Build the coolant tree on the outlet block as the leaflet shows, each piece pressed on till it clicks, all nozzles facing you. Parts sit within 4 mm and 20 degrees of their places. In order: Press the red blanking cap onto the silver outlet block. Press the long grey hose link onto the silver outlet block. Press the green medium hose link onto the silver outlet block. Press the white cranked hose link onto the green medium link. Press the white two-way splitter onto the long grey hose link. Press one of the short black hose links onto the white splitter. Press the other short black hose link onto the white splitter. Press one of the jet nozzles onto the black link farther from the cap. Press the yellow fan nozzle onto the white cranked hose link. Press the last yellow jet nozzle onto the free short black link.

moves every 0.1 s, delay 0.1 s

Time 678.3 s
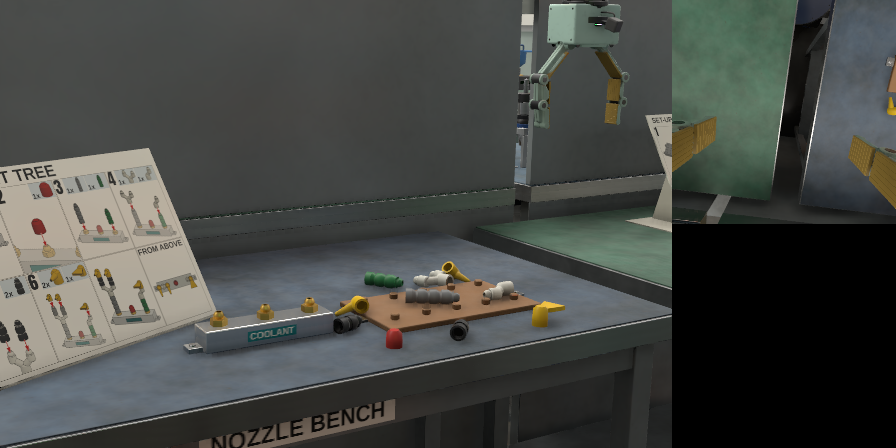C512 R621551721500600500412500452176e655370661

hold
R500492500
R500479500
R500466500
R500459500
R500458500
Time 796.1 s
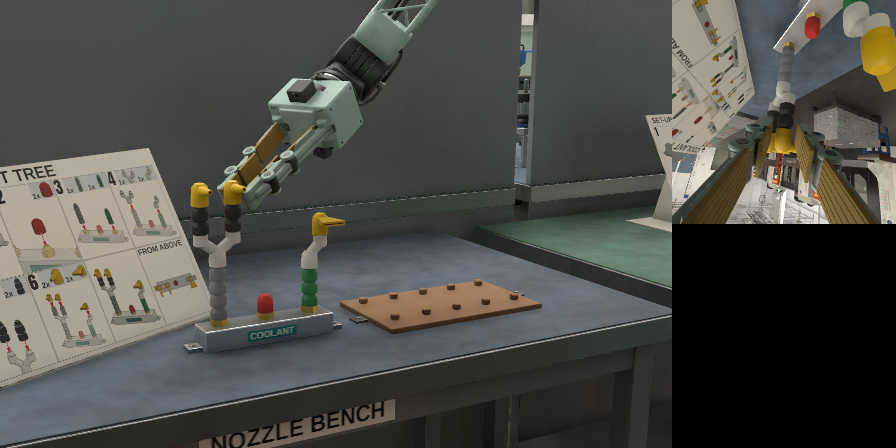C512 R466561588450550429582500442035e588432628

R516461523
R513456517
R511459514
R507471511
R503487505
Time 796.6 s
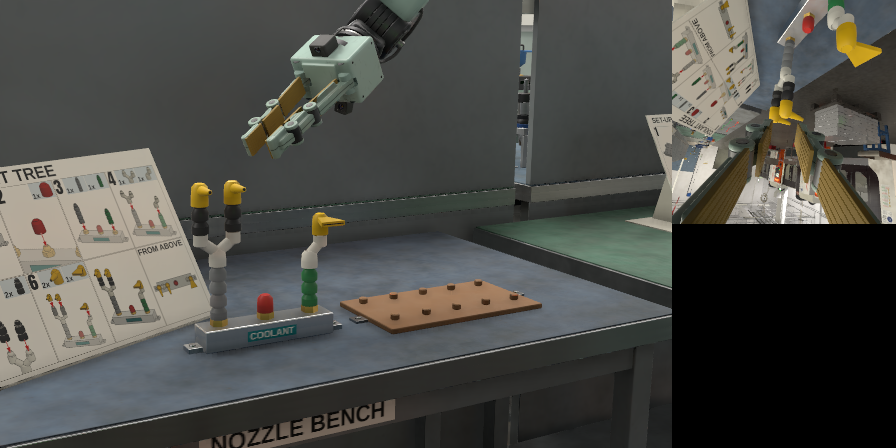C512 R474542598449550430581501441035e598417633

hold
hold
R500500500
hold
hold
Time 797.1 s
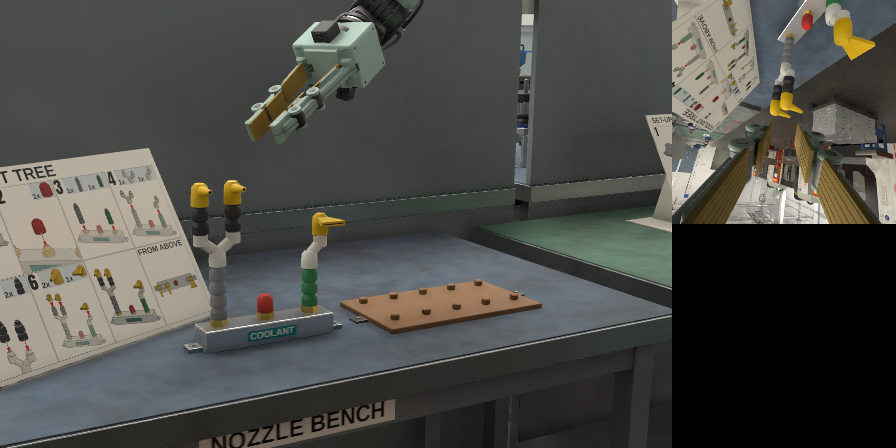C512 R475539599450550429582500442035e599415634

hold
hold
hold
hold
hold
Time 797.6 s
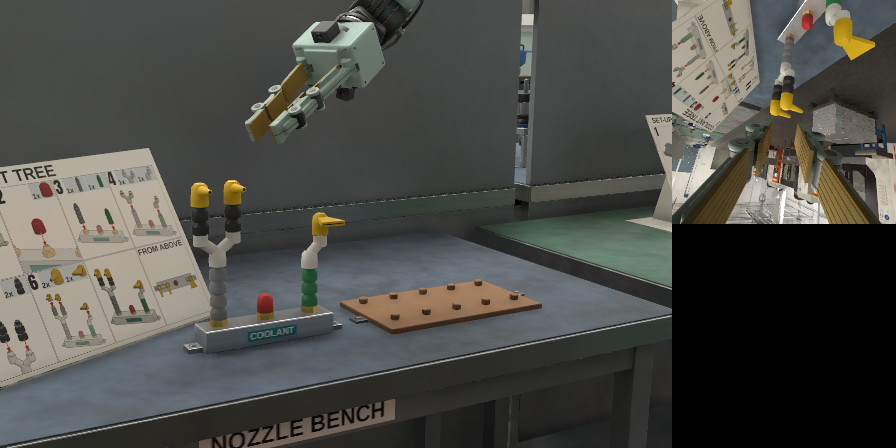C512 R475539600450550429582500442035e599415634

hold
hold
hold
hold
hold
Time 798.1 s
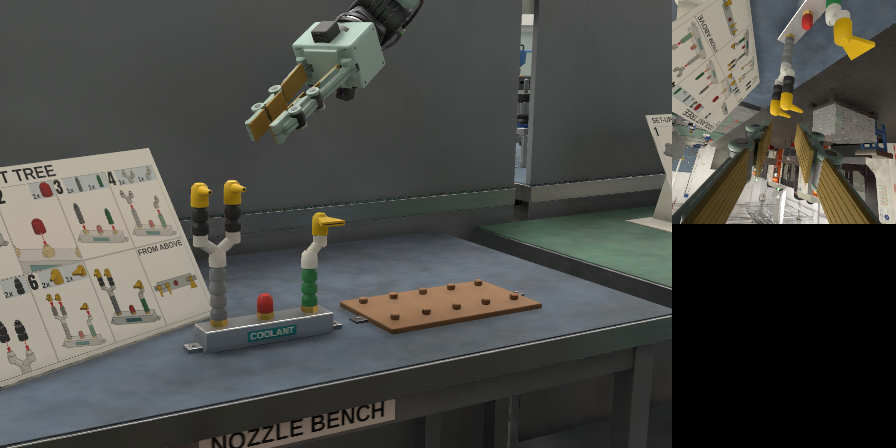C512 R475539600450550429582500442035e599415634

done
